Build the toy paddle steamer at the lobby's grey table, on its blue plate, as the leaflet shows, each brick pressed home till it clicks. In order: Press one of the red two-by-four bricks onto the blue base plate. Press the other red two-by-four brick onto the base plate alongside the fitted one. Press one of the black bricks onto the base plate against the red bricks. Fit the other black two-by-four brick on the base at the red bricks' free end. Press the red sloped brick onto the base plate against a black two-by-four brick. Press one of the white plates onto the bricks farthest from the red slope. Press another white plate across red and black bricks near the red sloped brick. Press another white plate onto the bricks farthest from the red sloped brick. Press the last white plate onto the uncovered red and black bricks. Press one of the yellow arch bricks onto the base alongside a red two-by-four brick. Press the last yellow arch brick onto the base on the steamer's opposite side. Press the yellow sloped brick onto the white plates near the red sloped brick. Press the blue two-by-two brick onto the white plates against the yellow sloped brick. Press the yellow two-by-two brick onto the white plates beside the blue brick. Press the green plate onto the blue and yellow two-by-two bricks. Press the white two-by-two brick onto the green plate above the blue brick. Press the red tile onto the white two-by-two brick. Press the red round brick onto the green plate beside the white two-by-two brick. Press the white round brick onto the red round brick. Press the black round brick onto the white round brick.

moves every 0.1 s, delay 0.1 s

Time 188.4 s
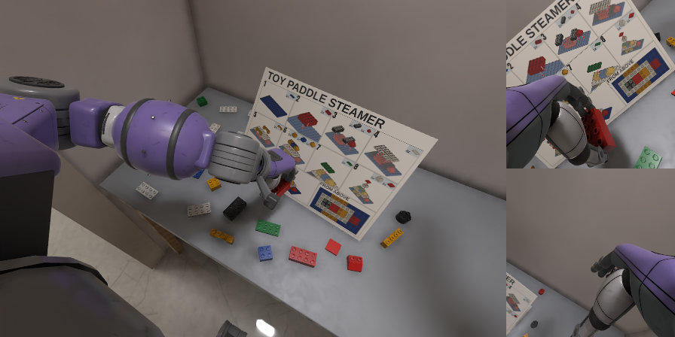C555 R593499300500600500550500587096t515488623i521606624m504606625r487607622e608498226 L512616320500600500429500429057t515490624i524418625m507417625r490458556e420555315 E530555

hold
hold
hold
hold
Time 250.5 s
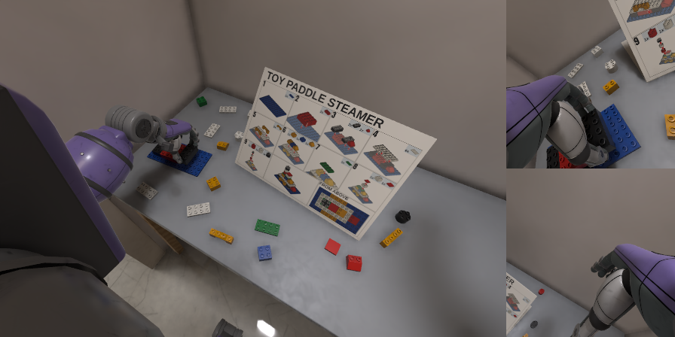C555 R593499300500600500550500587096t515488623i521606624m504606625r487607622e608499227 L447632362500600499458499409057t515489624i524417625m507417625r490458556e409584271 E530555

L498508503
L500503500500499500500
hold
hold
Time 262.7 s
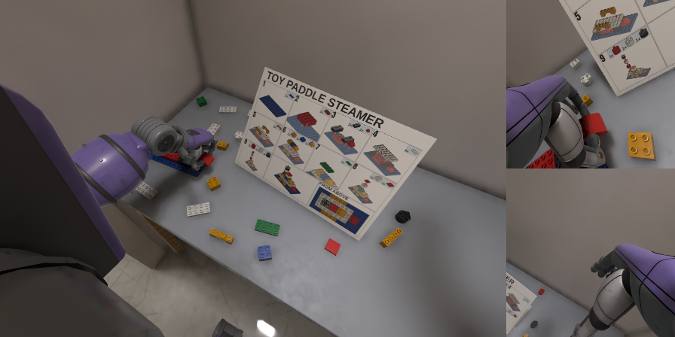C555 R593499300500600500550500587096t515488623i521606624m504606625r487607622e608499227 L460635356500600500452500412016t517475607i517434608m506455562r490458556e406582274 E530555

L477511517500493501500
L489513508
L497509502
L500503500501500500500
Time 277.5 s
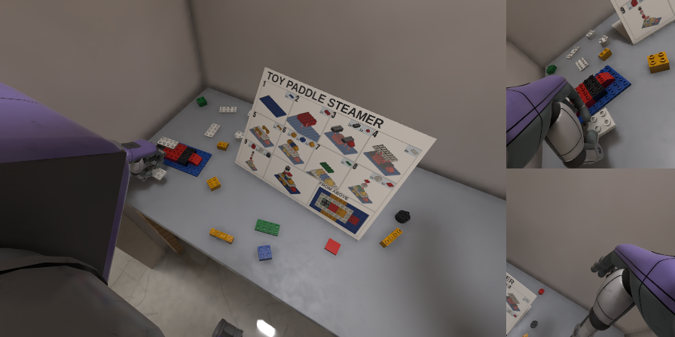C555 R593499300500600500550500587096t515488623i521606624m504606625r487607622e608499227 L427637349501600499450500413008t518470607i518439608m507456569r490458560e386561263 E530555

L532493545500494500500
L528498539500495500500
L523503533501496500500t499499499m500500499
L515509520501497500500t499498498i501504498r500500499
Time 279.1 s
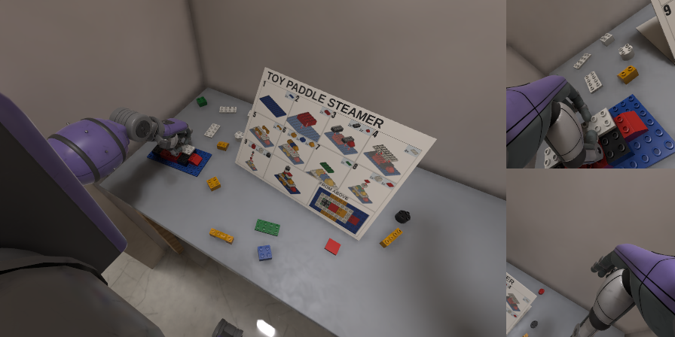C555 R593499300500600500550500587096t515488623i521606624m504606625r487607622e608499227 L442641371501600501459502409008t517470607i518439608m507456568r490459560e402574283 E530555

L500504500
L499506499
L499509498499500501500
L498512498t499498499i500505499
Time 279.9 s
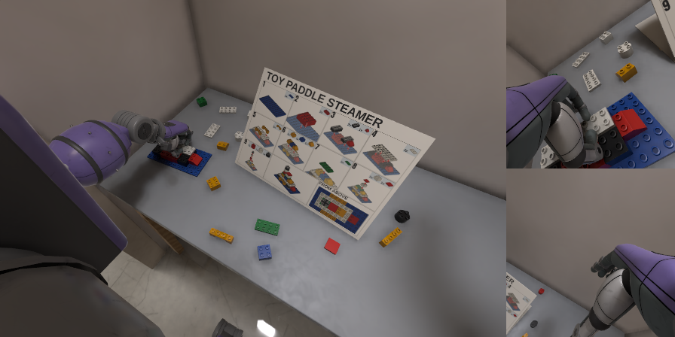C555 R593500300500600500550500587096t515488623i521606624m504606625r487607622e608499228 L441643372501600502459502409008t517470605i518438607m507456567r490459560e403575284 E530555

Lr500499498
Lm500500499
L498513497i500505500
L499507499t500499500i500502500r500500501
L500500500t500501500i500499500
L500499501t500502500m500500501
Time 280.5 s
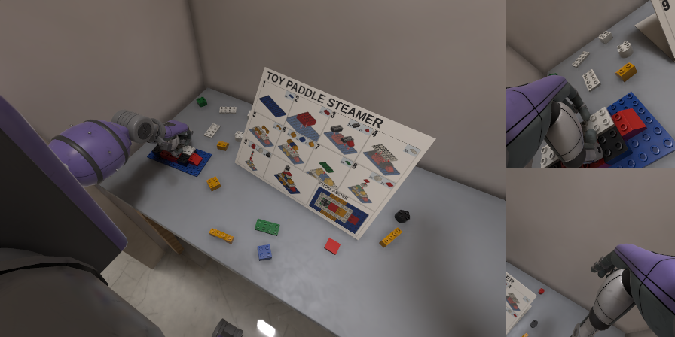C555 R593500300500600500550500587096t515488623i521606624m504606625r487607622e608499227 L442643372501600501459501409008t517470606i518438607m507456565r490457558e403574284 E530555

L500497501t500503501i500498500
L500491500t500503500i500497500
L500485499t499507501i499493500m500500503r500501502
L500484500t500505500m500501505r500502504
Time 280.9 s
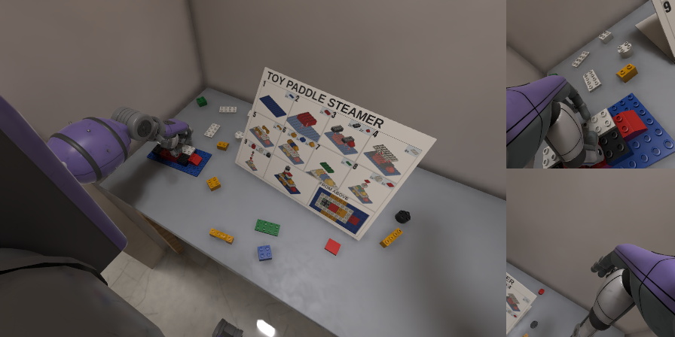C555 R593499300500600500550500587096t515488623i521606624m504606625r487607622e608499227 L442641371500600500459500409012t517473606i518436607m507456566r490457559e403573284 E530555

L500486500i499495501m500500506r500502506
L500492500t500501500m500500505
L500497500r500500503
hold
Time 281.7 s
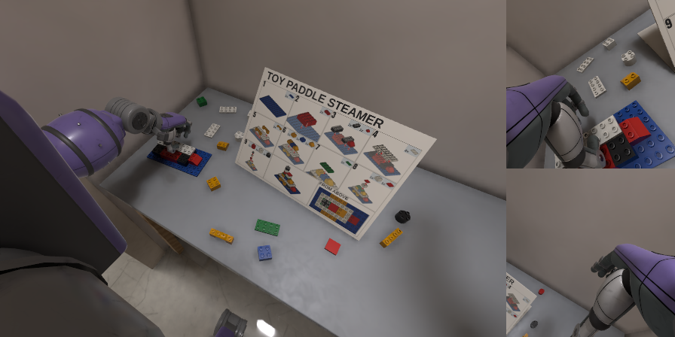C555 R593499300500600500550500587096t515488623i521606624m504606625r487607622e608499227 L442635371500600500459500409020t517478606i517429608m507456574r490460566e400571284 E530555

B505517473
B507523464
B508528456
B509532450
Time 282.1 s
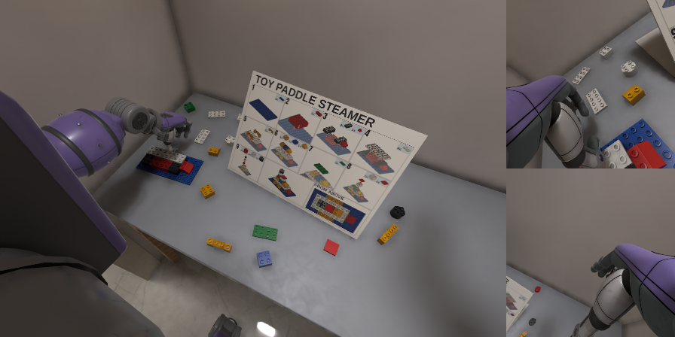C555 R593499300500600500550500587096t515488623i521606624m504606625r487607622e609499228 L442635371500600500459500409020t517478606i517429608m507456574r490460566e400571281 E530555

B510533448
B511533448
B510531451
B508527455
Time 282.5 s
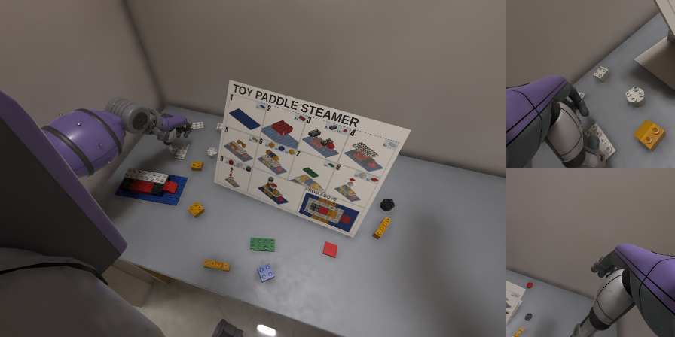C555 R593499300500600500550500587096t515488623i521606624m504606625r487607622e609499228 L442635371500600500459500409020t517478606i517429608m507456574r490460566e401571281 E530555

B506522464
B505517473
B503510484
hold
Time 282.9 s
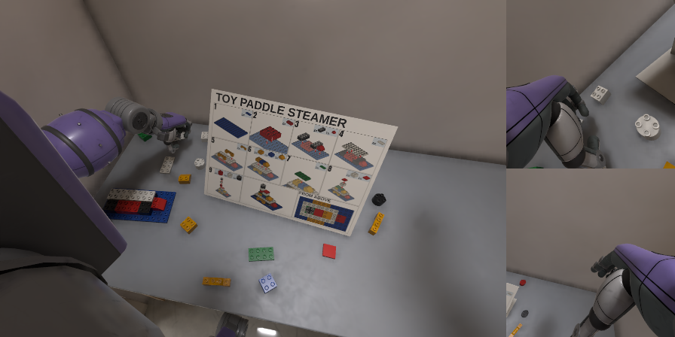C555 R593499300500600500550500587096t515488623i521606624m504606625r487607622e608499227 L442635371500600500459500409020t517478606i517429608m507456574r490460566e401571283 E530555

hold
hold
hold
hold
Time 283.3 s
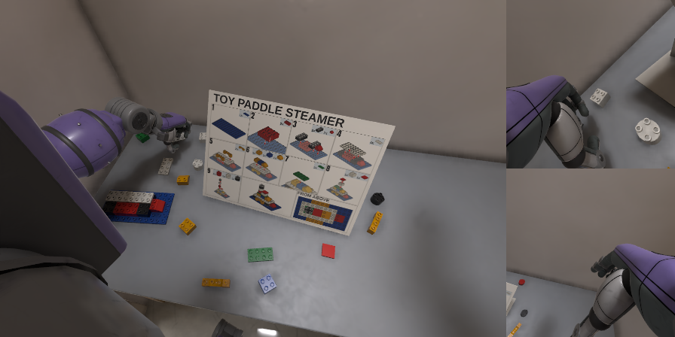C555 R593499300500600500550500587096t515488623i521606624m504606625r487607622e607499227 L442635371500600500459500409020t517478606i517429608m507456574r490460566e400571284 E530555

hold
hold
L497500497500505500500
L494502495500511500500
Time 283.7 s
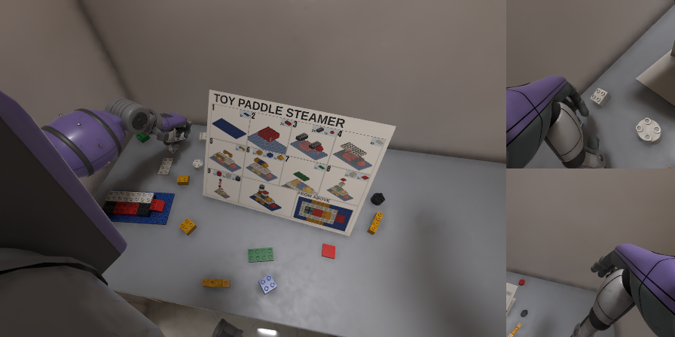C555 R593499300500600500550500587096t515488623i521606624m504606625r487607622e608499227 L442635371500600500459500409020t517478606i517429608m507456574r490460566e400571284 E530555

L491503493500518500500
L490504491500523500500
L489504490500527500500
L489503491500530500500
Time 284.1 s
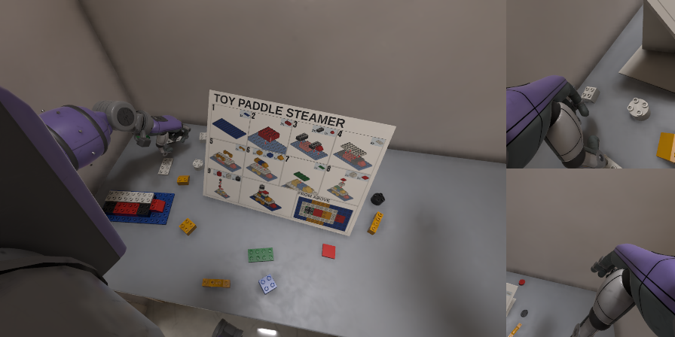C555 R593499300500600500550500587096t515488623i521606624m504606625r487607622e608499227 L438637368500600500434500425020t517478606i517429608m507456574r490460566e397566285 E530555

L489502492500531500500
L490503491500532500500
L490503490500532500500
L490504490500531500500
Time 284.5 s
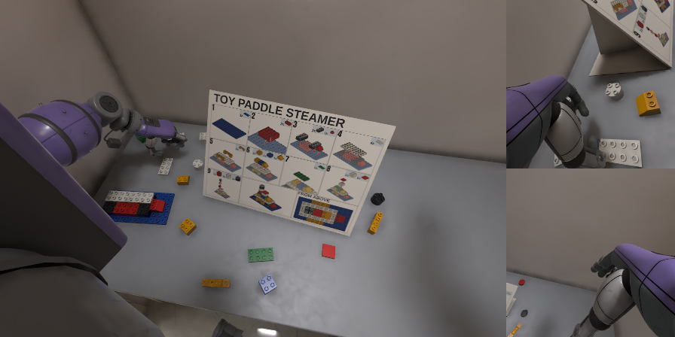C555 R593499300500600500550500587096t515488623i521606624m504606625r487607622e608499227 L433638364500600500407500463020t517478606i517429608m507456574r490460566e399566289 E530555

L490504491500528500500
L491503492500523501500
L492502493500517501500
L494502494500512500500
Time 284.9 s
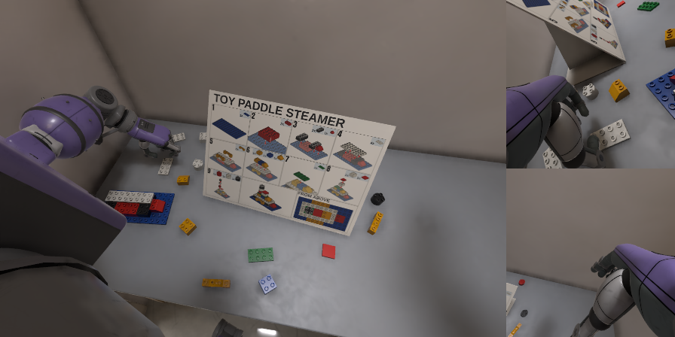C555 R593499300500600500550500587096t515488623i521606624m504606625r487607622e608499227 L429639360500600500400500500020t517478606i517429608m507456574r490460566e404566295 E530555

hold
hold
L500500500499500501500
hold
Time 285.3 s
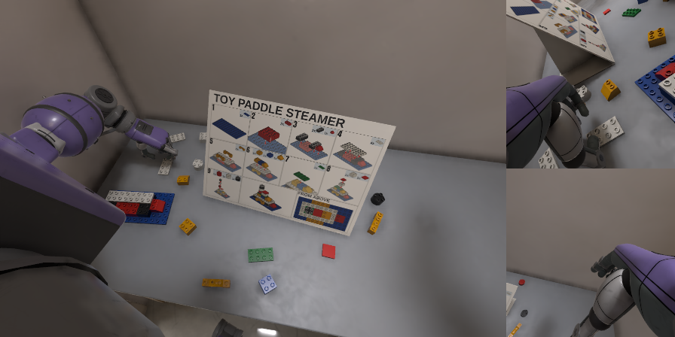C555 R593499300500600500550500587096t515488623i521606624m504606625r487607622e608499227 L428639359500600500400500508020t517478606i517429608m507456574r490460566e405566296 E530555

hold
L500514500501500500500t500497500i500503500
L501527500t500495500i500505500
L502524500
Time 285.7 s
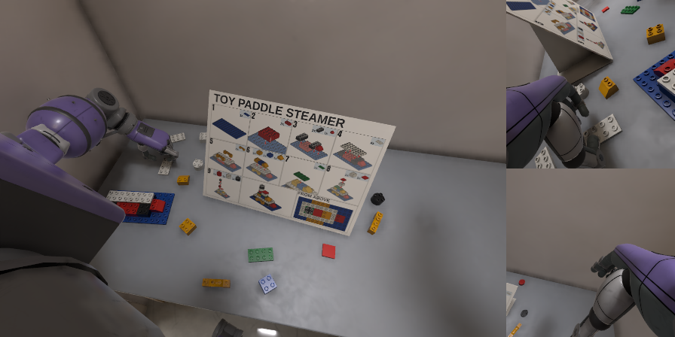C555 R593499300500600500550500587096t515488623i521606624m504606625r487607622e608499227 L428642359500600500400500508020t517478606i517429608m507456574r490460566e407567297 E530555

L501512500i501505500
L500505499t501498500i501505500
L499502500i501505500
Lt500497500i500505500
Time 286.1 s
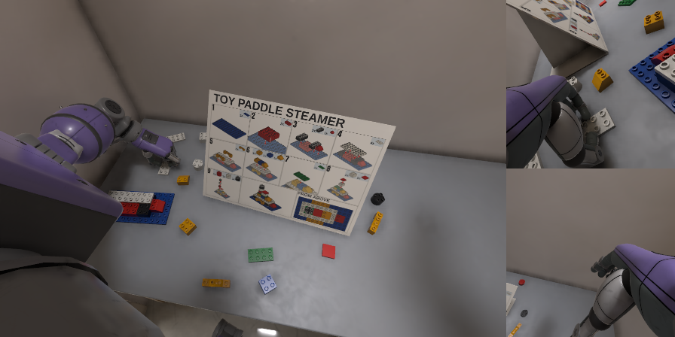C555 R593499300500600500550500587096t515488623i521606624m504606625r487607622e608499227 L428649359500600500400500508011t517472607i518437608m507456574r490460566e412570299 E530555

L500500500t500497500i500505500
Lt500499500i500501500
Lt500498498i500502498m500500499r500500499
Lt501497498i501503498m500500497r500500497
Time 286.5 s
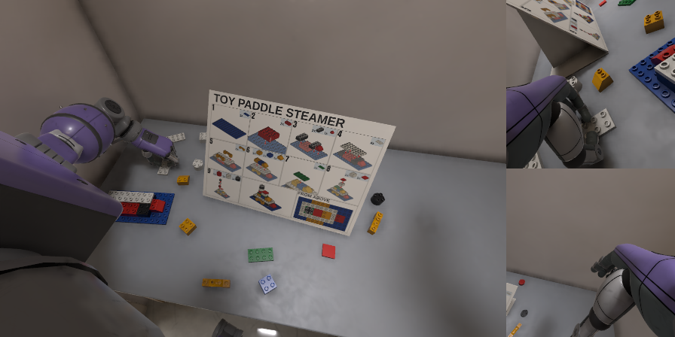C555 R593499300500600500550500587096t515488623i521606624m504606625r487607622e608499227 L428649359500600500400500508009t517471607i518439608m507456574r490460566e412570299 E530555

Lt500498498
Lt500498499m500500497r500500497
Lm500500497r500500497
Lm500500497r500499498
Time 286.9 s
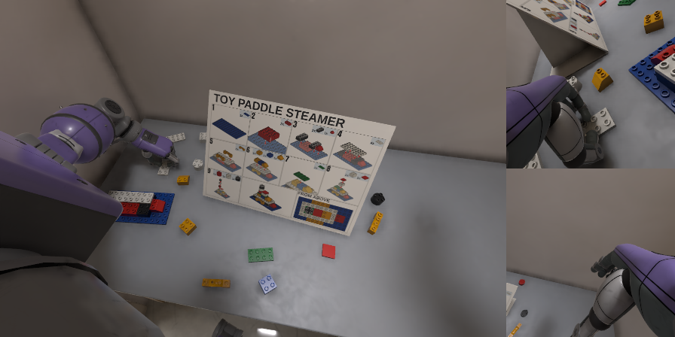C555 R593499300500600500550500587096t515488623i521606624m504606625r487607622e608499227 L428649359500600500400500508008t518471607i518439608m507456571r490460562e412570299 E530555

hold
L500499500
L501490501500499500500
L503481505500497500500
L510477516500493500500
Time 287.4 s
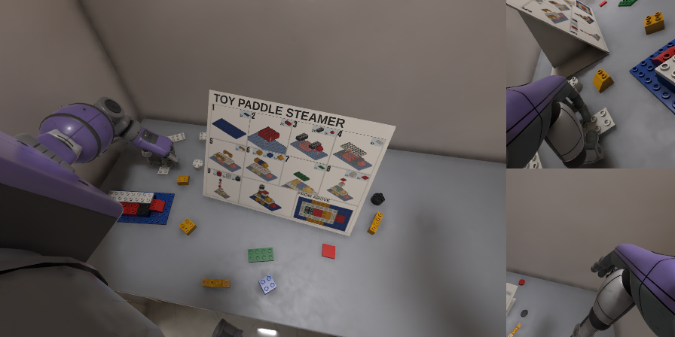C555 R593499300500600500550500587096t515488623i521606624m504606625r487607622e608499227 L428647359500600500400500507008t518470607i518439608m507456568r490459561e410569298 E530555

L519477528500488500500
L526481539500483500500
L530485544500479499500
L526487537501476499500
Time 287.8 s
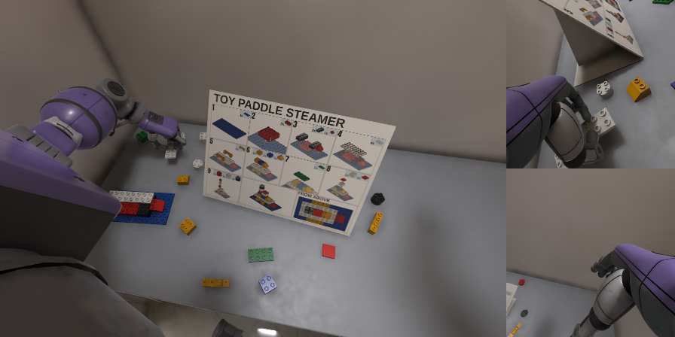C555 R593499300500600500550500587096t515488623i521606624m504606625r487607622e608499227 L436638370500600500400500490008t518470607i518439608m507456568r490459561e412567302 E530555

L516488524501475500500
L497493497501476500500e468496476
L481498473500478500500t500497498m500500499r500500499e448489459
L475500461500479499500i500505498m500500498r500500498
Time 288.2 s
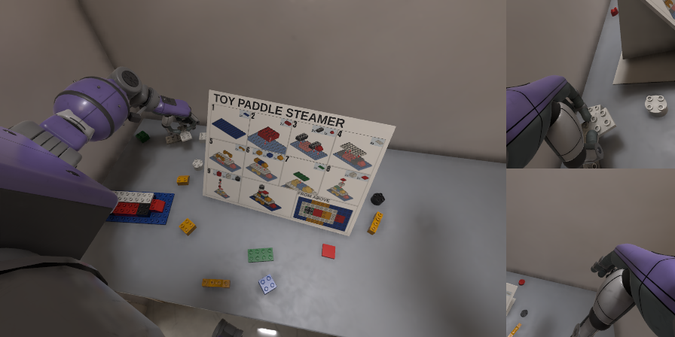C555 R593500300500600500550500587096t515488623i521606624m504606625r487607622e607499227 L442633379499600501410500456008t518470607i518439608m507456568r490459561e410567301 E530555

L476500461500480499500r500499498
L478499463500480499500t500497498m500499498r500499498e466481461
L477501460499479499500e475493452
L471502454499476499500e479499442
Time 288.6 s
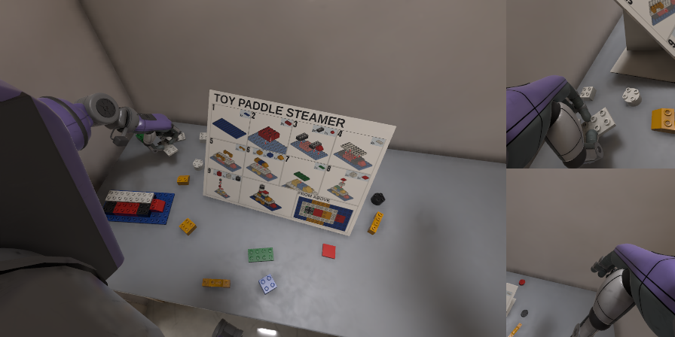C555 R593499300500600500550500587096t515488623i521606624m504606625r487607622e608499227 L432632364500600501428501430008t518470607i518438608m507456566r490458558e391558283 E530555

L467502451500474500500e486504436
L466502449500474500500e495509430
L464502449499475500500
L465503449499477501500
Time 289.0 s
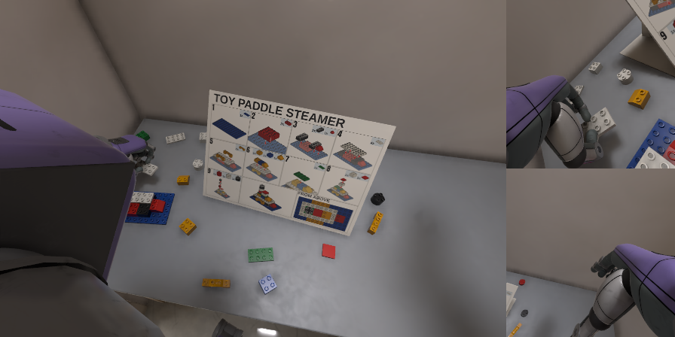C555 R593499300500600500550500587096t515488623i521606624m504606625r487607622e608499227 L420632346501600502454502411008t518470607i518438608m507455565r490458558e385560255 E530555

L468505453499480501500
L473509459499483500500
L481513471499489500500
L489516483499494500500t500498499m500500499
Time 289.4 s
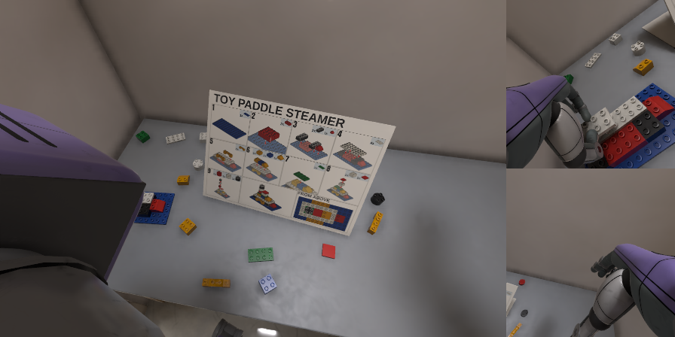C555 R593499300500600500550500587096t515488623i521606624m504606625r487607622e608499227 L406633326500600501485501401008t518470607i518438608m507455565r490458558e390562230 E530555

L496513494499497500500t500499499i501504498m500501500
Lm500501502r500501501
L500502499r500501502
hold
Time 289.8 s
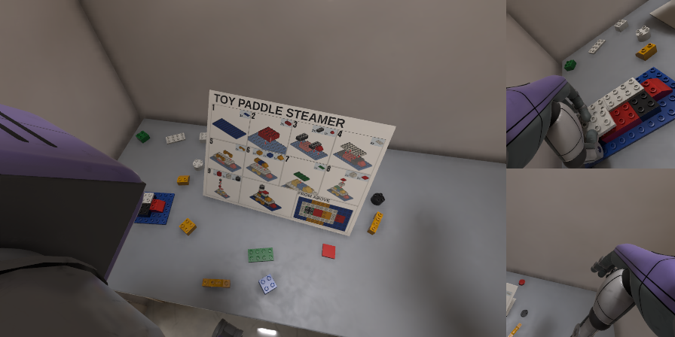C555 R593499300500600500550500587096t515488623i521606624m504606625r487607622e608499227 L402639319500600501494501400008t518470607i518438608m507456565r490458558e392564226 E530555

hold
hold
L500504501501502501500
L500507502501504501500
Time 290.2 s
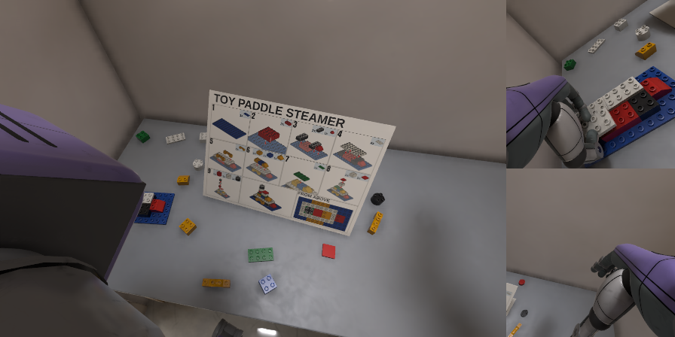C555 R593499300500600500550500587096t515488623i521606624m504606625r487607622e608499227 L402639319500600500494500400008t518470607i518438608m507456567r490459560e392564226 E530555

L500506502
hold
L501501501
L501502501
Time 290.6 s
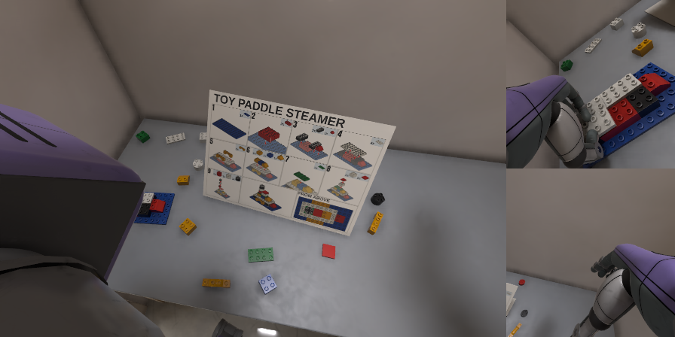C555 R593499300500600500550500587096t515488623i521606624m504606625r487607622e608499227 L402641320499600501490501400008t518470607i518438608m507456567r490459560e392564227 E530555

L500504500
L499505499
hold
hold
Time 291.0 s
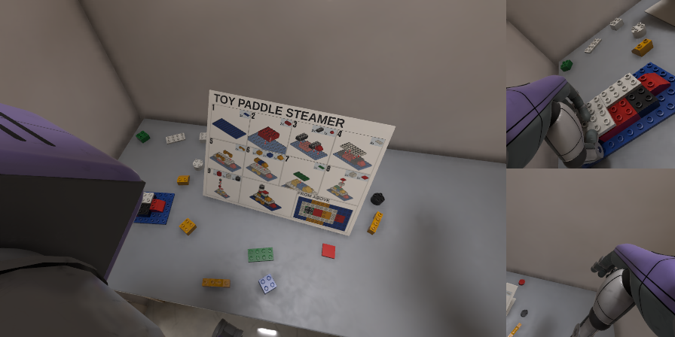C555 R593500300500600500550500587096t515488623i521606624m504606625r487607622e608499227 L402642320499600502490502400008t518470606i518438608m507456567r490459560e392565228 E530555

L500502500499500500500t499499499m500500501
L500500500t500499500i500501500m500500501
L500499500t500501500i500499500m500500499
Lt500502500i500498500m500500499
L500497500t500503500i500497500
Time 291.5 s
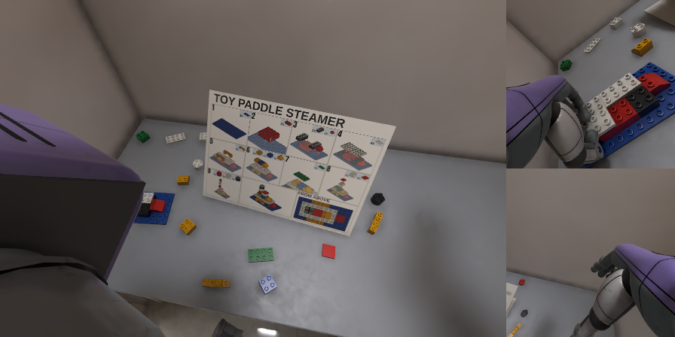C555 R593499300500600500550500587096t515488623i521606624m504606625r487607622e608499227 L402642320499600501490501400008t518470607i518438608m507456568r490459560e392564228 E530555

L500496500i500496500m500500502r500500502
L500497500i499497500m500500505r500501504
Lt499500500m500500506r500501505
hold
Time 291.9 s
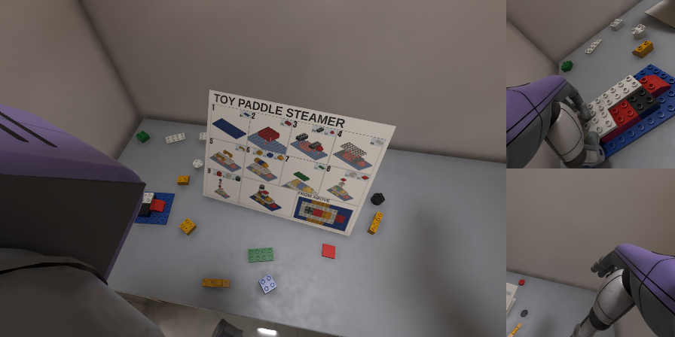C555 R593499300500600500550500587096t515488623i521606624m504606625r487607622e608499227 L402640320499600501490501400013t518473607i518434608m507456569r490459562e391564227 E530555

Lm500500503r500500502
Lt500497500i500503500r500500501
L500501500500498500500t500495500i500505500r500500501
L499501499499497499500
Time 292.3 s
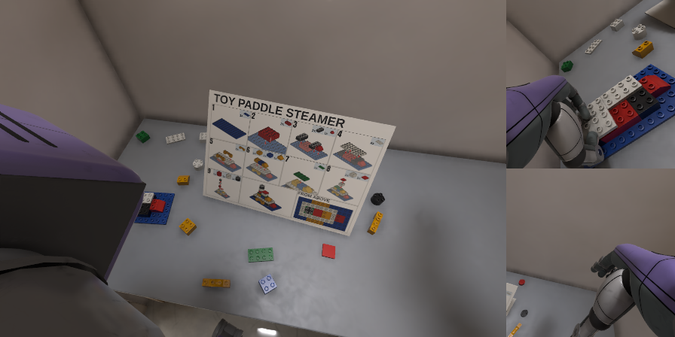C555 R593499300500600500550500587096t515488623i521606624m504606625r487607622e608499227 L402640320499600501491501400011t517471607i517435608m507456574r490460565e391564227 E530555

Li501505500
L500500500500499500500t500498500i501505500
Li500505500
Lt500498500i500505500
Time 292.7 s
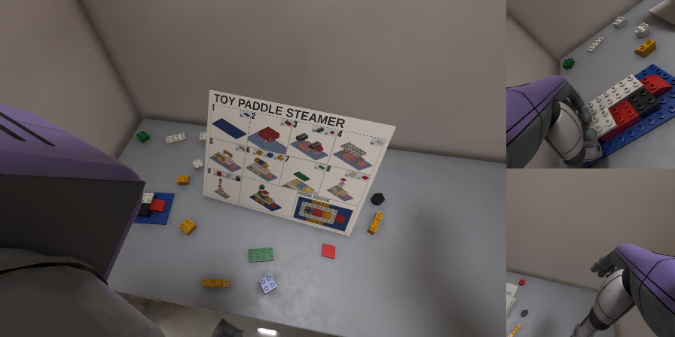C555 R593499300500600500550500587096t515488623i521606624m504606625r487607622e608499227 L402641320500600500493500400003t517467607i518441608m507456574r490460566e392565227 E530555

L500501500t500497500i500505500
L500503500t500496500i501505500
L500506500i500504500
L500509499499500500500t500497500
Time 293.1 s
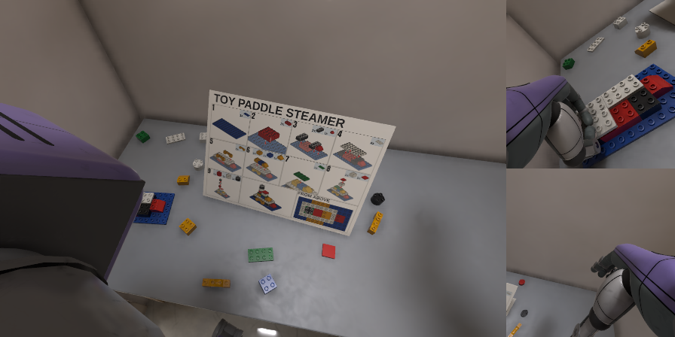C555 R593499300500600500550500587096t515488623i521606624m504606625r487607622e608499227 L402641320500600501494501400000t517463606i519447608m507456574r490460566e393565227 E530555

L499511497t500498500i500502500
L499514496498500500500t500498501
L499516495t500498501
L499517494497500500500t500498501
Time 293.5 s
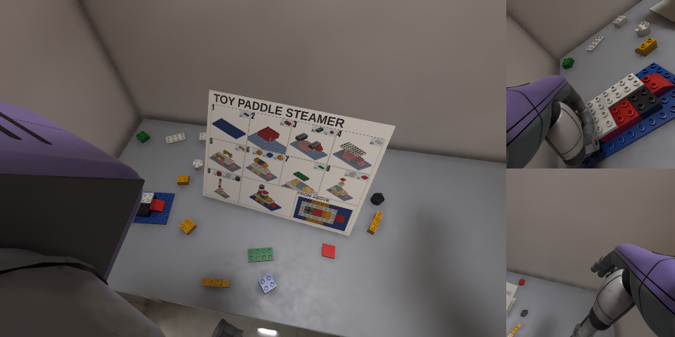C555 R593500300500600500550500587096t515488623i521606624m504606625r487607622e608499227 L402642321500600501493501400000t517461605i519449606m507456574r490460566e392566228 E530555

hold
Lt500498502
hold
Li499497502
L499514494t501506503i499493503
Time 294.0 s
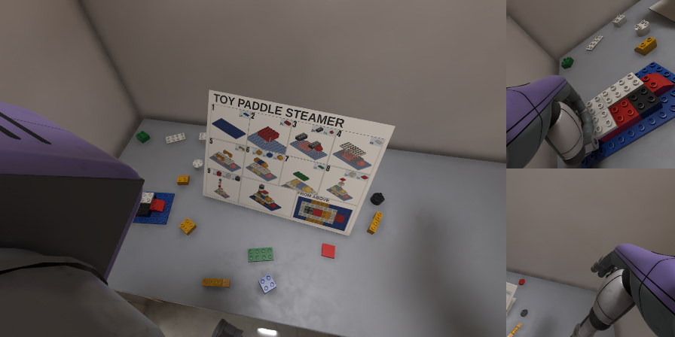C555 R593500300500600500550500587096t515488623i521606624m504606625r487607622e607499227 L401642321500600500493500400000t517460604i519448605m507456574r490460566e392566229 E530555

L499503498t501513503i498486503
L500490502t500522503i497478503
L501485506500499500500t499524502i497476502
L504484510501498500500t499511501i498489500
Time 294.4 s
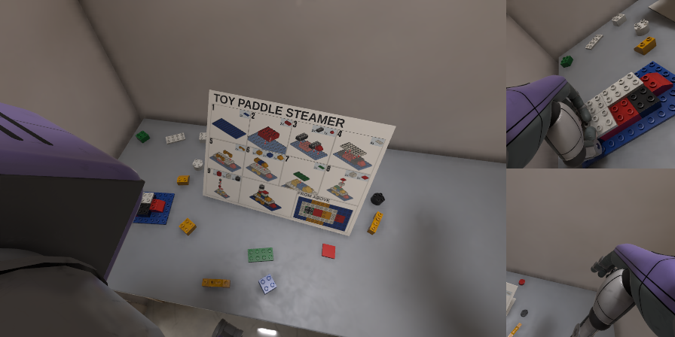C555 R593499300500600500550500587096t515488623i521606624m504606625r487607622e608499227 L402641320500600498494498400010t518470607i518435608m507456574r490460566e392565228 E530555

L509489521500497500500t499501500i500501500
L515491535500495500500t500496500
L519496546500493500500i501504500
L520500551500491500500i500502500
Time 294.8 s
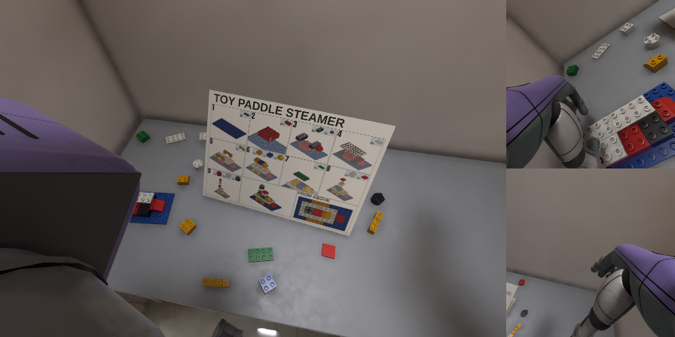C555 R593499300500600500550500587096t515488623i521606624m504606625r487607622e608499227 L405636329500600499498499400023t517480607i516426608m507456574r490460566e393569234 E530555

L522502553501490501500
L522504552501490501500
L521505552501490500500
L521505552501490500500
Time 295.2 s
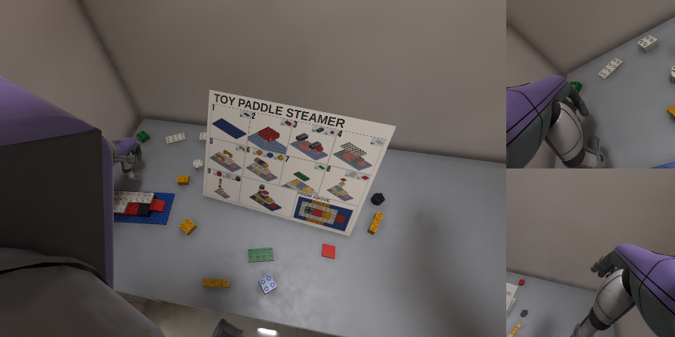C555 R593499300500600500550500587096t515488623i521606624m504606625r487607622e608499227 L414636349500600499511499401021t517478607i517428608m507456574r490460566e401581255 E530555

L522504553501490500500
L522504551501491500500
L519504545501493500500
L516503539501494501500
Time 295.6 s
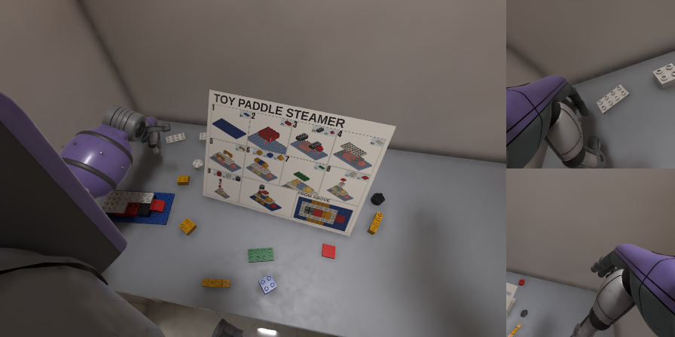C555 R593499300500600500550500587096t515488623i521606624m504606625r487607622e608499227 L424638374500600499527499404021t517478607i517428608m507456574r490460566e415586277 E530555

L512503528501496501500
L509503518501498500500
L504501509
hold
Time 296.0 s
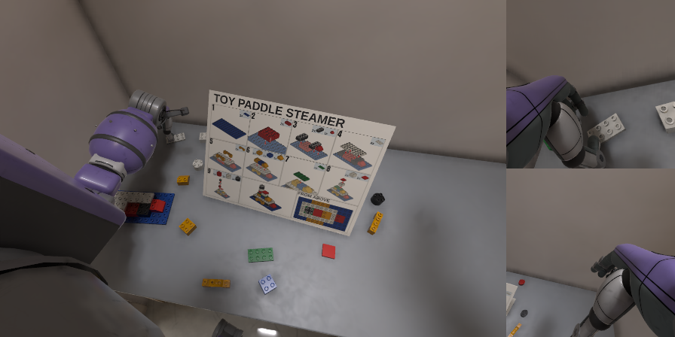C555 R593499300500600500550500587096t515488623i521606624m504606625r487607622e608499227 L429640387500600500533500406021t517478607i517428608m507456574r490460566e425585290 E530555

L500500500500500500500
hold
L500503500t500498500i500503500
L499515499t500496500i501505500
L499525499i501505500
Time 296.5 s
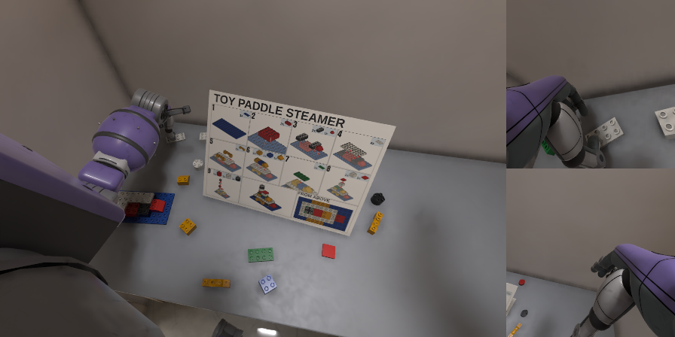C555 R593499300500600500550500587096t515488623i521606624m504606625r487607622e608499227 L430640388500600500534500406021t517478607i517428608m507456574r490460566e425585291 E530555

L500523499t501497500i501505500
L501513500t500497500i500505500
L500506500i500505500
Lt500497500i500505500
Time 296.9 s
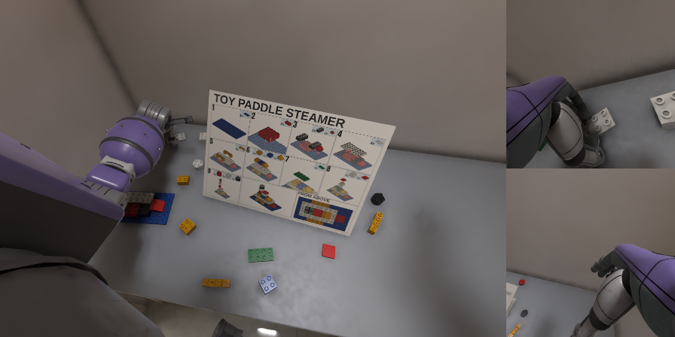C555 R593499300500600500550500587096t515488623i521606624m504606625r487607622e608499227 L430649388500600500534500406012t517473607i518436608m507456574r490460566e428586291 E530555

Lt500497500i500499500
Lt500500499i500501499
Lt500499498i500503498m500500499r500500499
Lt500498498i501505498m500500497r500500497
Lt500498499i500503499
